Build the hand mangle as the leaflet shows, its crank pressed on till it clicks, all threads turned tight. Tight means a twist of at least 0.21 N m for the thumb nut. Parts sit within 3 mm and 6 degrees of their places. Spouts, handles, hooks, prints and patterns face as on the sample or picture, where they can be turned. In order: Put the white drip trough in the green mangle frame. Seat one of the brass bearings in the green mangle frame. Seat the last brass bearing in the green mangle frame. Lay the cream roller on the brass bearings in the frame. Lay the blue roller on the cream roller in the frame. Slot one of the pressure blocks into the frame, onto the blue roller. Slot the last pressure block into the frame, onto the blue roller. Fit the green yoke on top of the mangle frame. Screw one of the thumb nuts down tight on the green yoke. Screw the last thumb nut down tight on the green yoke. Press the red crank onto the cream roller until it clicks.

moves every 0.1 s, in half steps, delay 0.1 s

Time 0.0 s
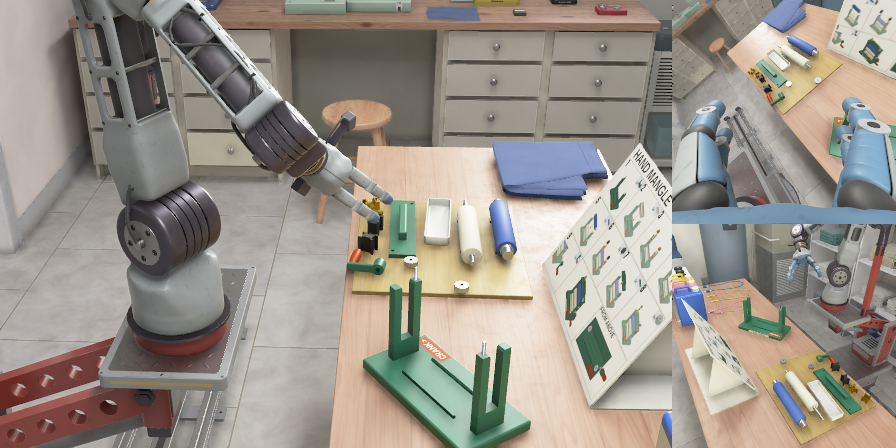C528 R503650567535562570573529438126t518426647i518574647m482574647r482426647e415559568

hold
B500500503
B500499510
B500497520
B500495530
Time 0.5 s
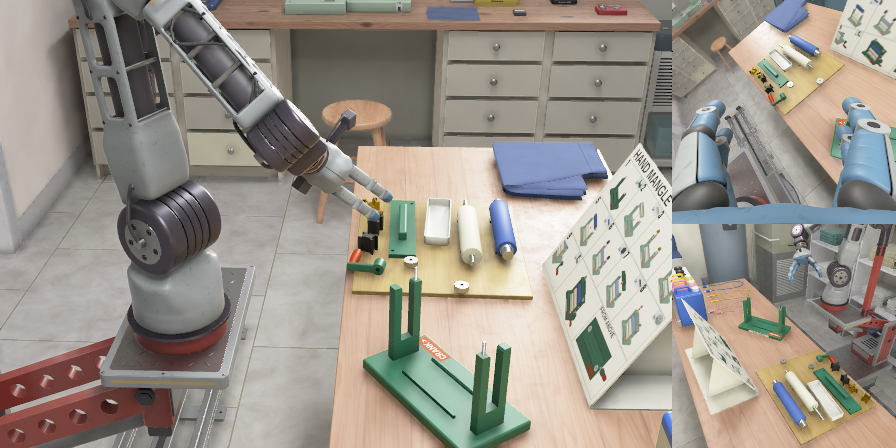C528 R502650572532562571575529441126t518426647i518574647m482574647r482426647e415559569

B500494539
B500493548
B499492556
B498491563
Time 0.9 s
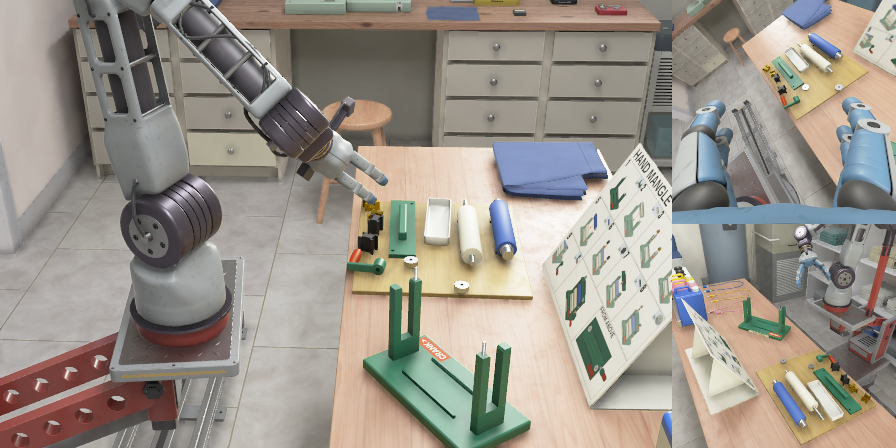C528 R499650588523562575582529451126t518426647i518574647m482574647r482426647e413559573

B498490569
B498489573
B497488577
B496488579
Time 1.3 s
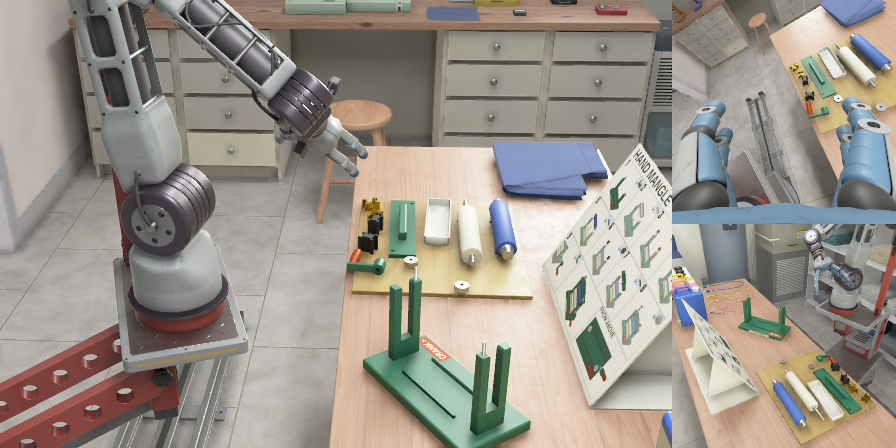C528 R489650613506562578591529470126t518426647i518574647m482574647r482426647e408559580

B495488580
B494489580
B494489578
B494490575
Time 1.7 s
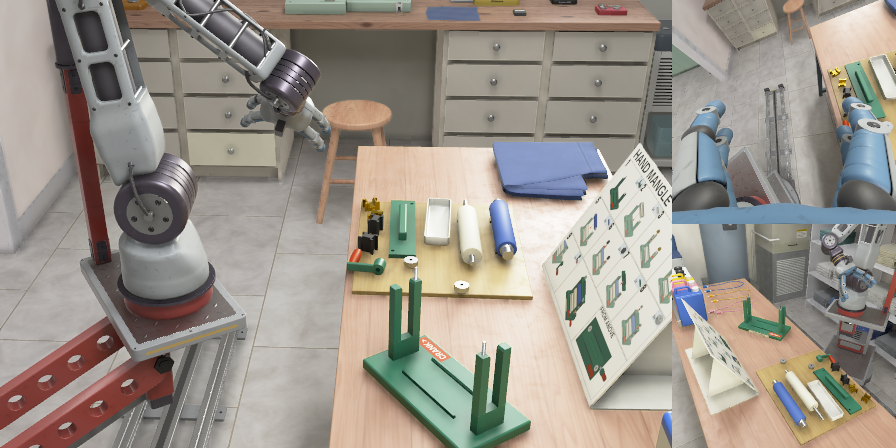C528 R470650637487562577595529493126t518426647i518574647m482574647r482426647e400559585

B494492571
B494493566
B494493559
B494494552
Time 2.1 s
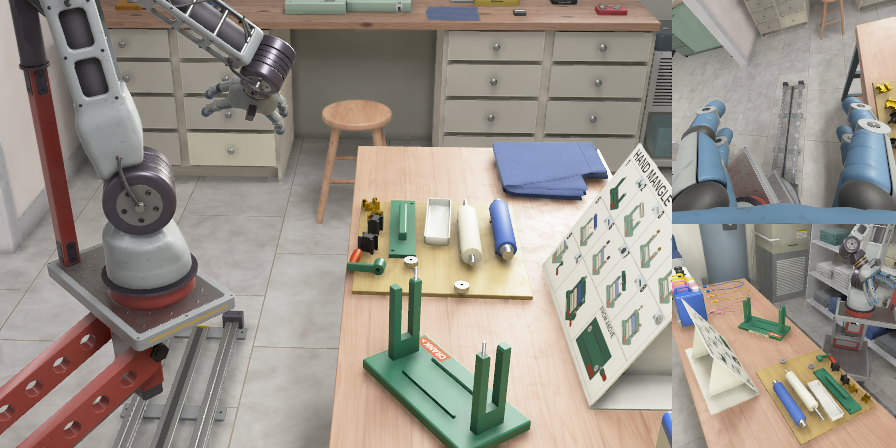C528 R450650653472562573595529512126t518426647i518574647m482574647r482426647e391559588

B495496544
B496497535
B497498525
B499499515
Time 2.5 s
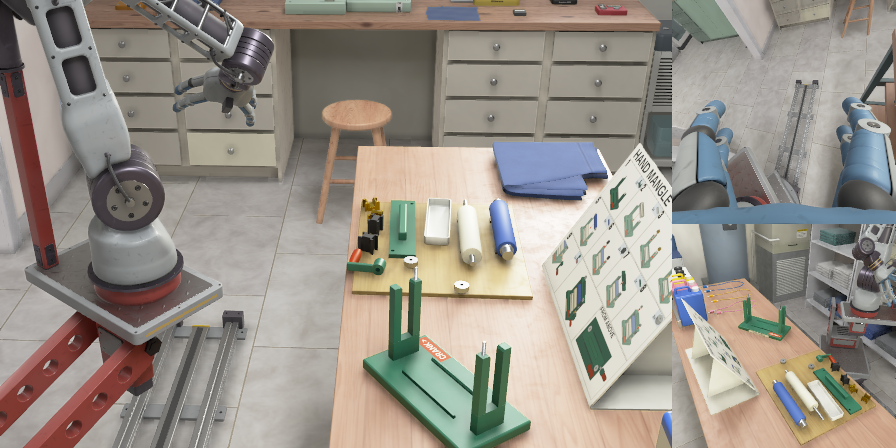C528 R437650660464562570593529522126t518426647i518574647m482574647r482426647e385559589

hold
hold
hold
hold
R503500500
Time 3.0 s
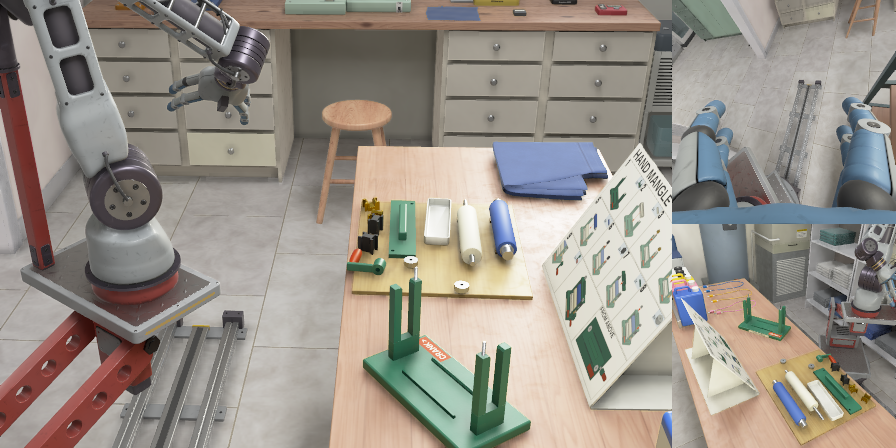C528 R436650661463562569593529523126t518426647i518574647m482574647r482426647e385559589

R513500502497500500500t500504500i500496500m500496500r500504500
R527502505496500498500t500507500i500493500m500493500r500507500
R549512512492502497500t500510500i500490500m500490500r500510500
R570524517487504495500t500510500i500490500m500490500r500510500
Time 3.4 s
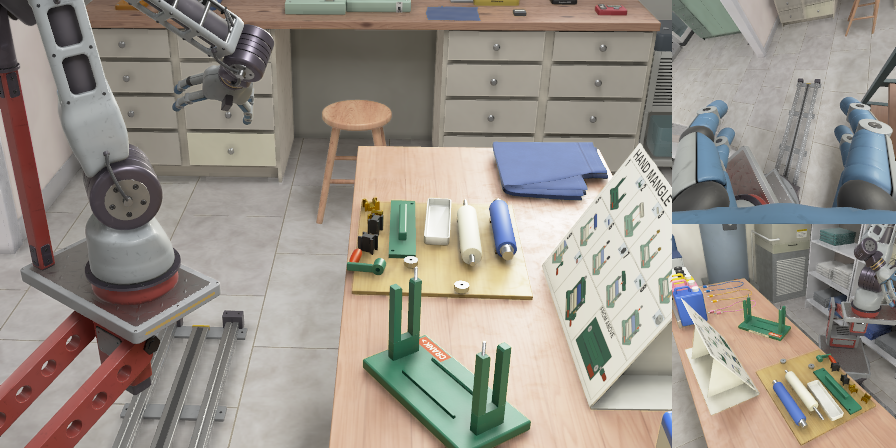C528 R440651661464564568593529523120t518432647i518568647m482568647r482432647e391558591

R586534519485504495500t500509500i500490500m500490500r500510500
R590538517482504495500t500507500i500490500m500490500r500510500
R591542519480504494500t500505500i500489500m500489500r500511500
R590542520479504492500t500505500i500489500m500489500r500511500
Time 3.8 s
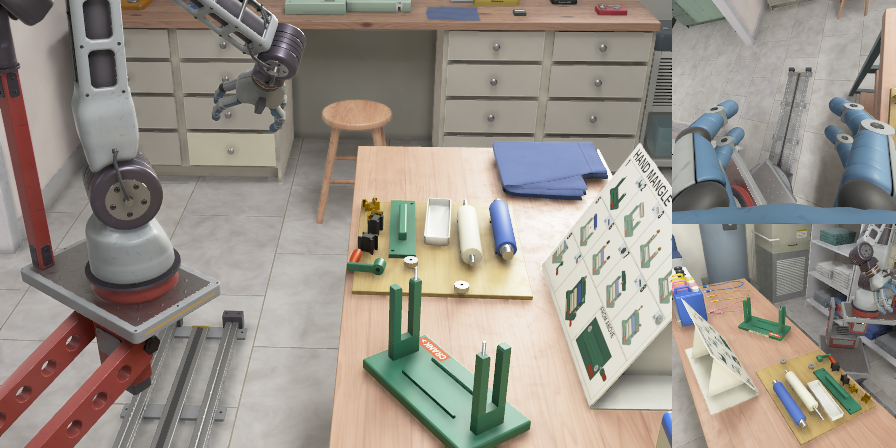C528 R459659665467573560594529516097t518443647i518556647m482556647r482444647e410557599

R591542522478506491500t500506500i500489500m500489500r500511500
R591540519478506491500t500507500i500489500m500489500r500511500
R591542519478506491500t500508500i500489500m500489500r500511500
R590542520478506491500t500509500i500489500m500489500r500511500
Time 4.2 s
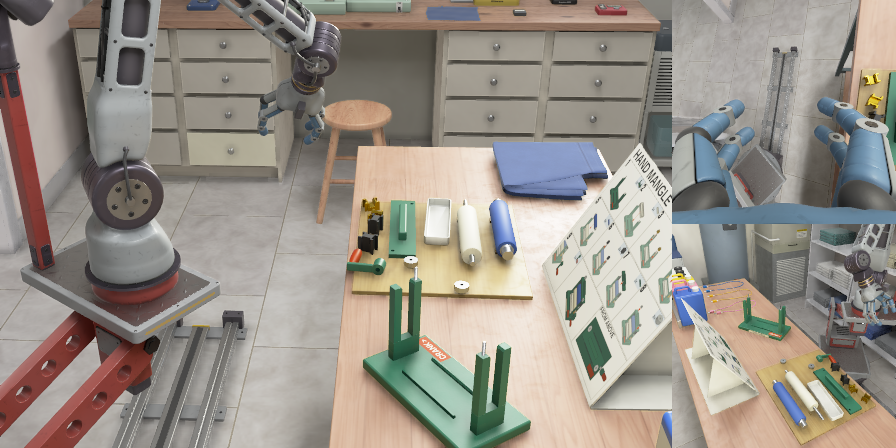C528 R482669669474585546597525508073t518452647i518541647m482541647r482459647e428561607

R590542520478508491500t500509500i500488500m500488500r500512500
R591542519476508489500t500508500i500488500m500488500r500512500
R591542522478506488500t500509500i500488500m500488500r500512500
R591542522479506489500t500510500i500488500m500488500r500512500
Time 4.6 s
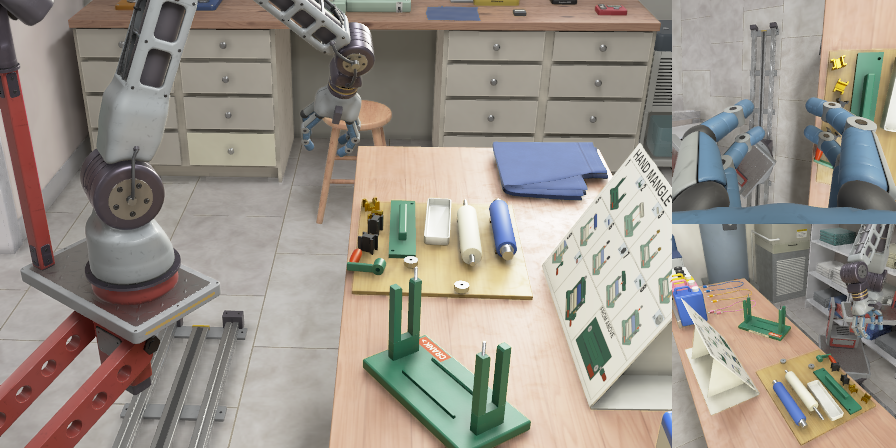C528 R499678672481592534598520500052t518461647i518529647m482529647r482471647e443567616

R591542519479508489500t500511500i500488500m500488500r500512500
R590542520479508489500t500511499i500494499m500494499r500506499
R590542520479506489500t500511499i500494499m500494499r500506499
R591544519479506489500t500511500i500496500m500496500r500504500
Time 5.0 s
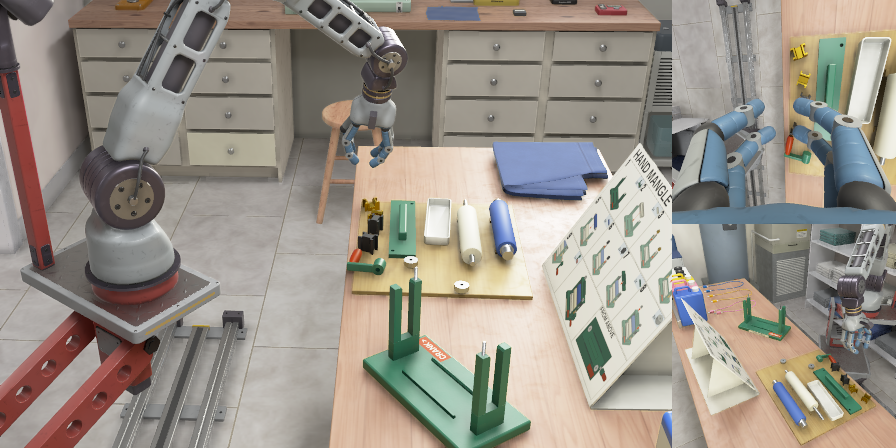C528 R519687676489597520599513493027t518475647i518517647m482517647r482483647e457577626

R590544520481506488500t500511500
R587546520482506489500t500507497i500487495m500487495r500513495
R580546518486506491500t500501500i500499500m500499500r500501500
R570544514488504492500t500501501
